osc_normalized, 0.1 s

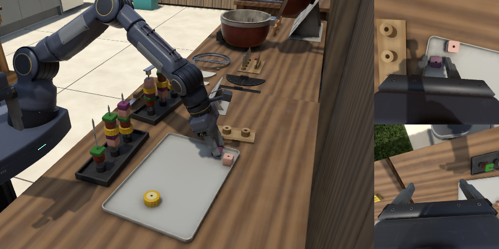R 422 -200 252, 0 0 -100, 0 100 0, 110. L 693 265 30, 41 8 -91, 20 -98 0, 42. Base. Camera 1011 -494 627, -41 74 -54, 88 48 0

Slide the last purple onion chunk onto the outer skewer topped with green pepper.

[0.000, 0.000, 0.000, 0.000, 0.000, 0.000, -1.00, 0.000, -0.002, -0.002, 0.000, 0.000, 0.000, 0.51, 0.000, 0.000, 0.000]
